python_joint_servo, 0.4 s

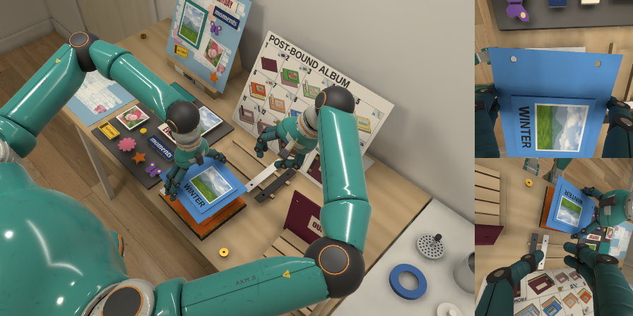R joints 118 68 -72 81 127 -90 -58, 538 -151 218, -16 43 -89, -17 87 46, 30, tips 0 -24 145, 12 23 147, -12 23 146. L joints 123 46 -84 110 -83 80 80, 440 8 85, 6 -3 -100, 98 -17 6, 126, tips 0 84 140, 12 -84 140, -12 -84 140. Torso joints 388. Base. Camera 46 -483 963, 46 41 -79, 67 -74 1
right.servo_j([2.052, 1.189, -1.248, 1.420, 2.212, -1.572, -1.017])
right.gripper.move(0.030)
right.move_thumb(0.000, -0.024, 0.145)
right.move_index(0.012, 0.023, 0.147)
right.move_middle(-0.012, 0.023, 0.146)
left.servo_j([2.139, 0.801, -1.464, 1.912, -1.456, 1.392, 1.391])
left.gripper.move(0.126)
left.move_thumb(0.000, 0.084, 0.140)
left.move_index(0.012, -0.084, 0.140)
left.move_middle(-0.012, -0.084, 0.140)
torso.move(0.388)
base.move(0.000, 0.000, 0.000)

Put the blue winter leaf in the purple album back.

right.servo_j([2.155, 1.066, -1.373, 1.430, 1.975, -1.573, -0.744])
left.servo_j([2.099, 0.785, -1.511, 1.885, -1.448, 1.374, 1.439])
left.move_thumb(0.000, 0.058, 0.149)
left.move_index(0.012, -0.064, 0.148)
left.move_middle(-0.012, -0.063, 0.148)
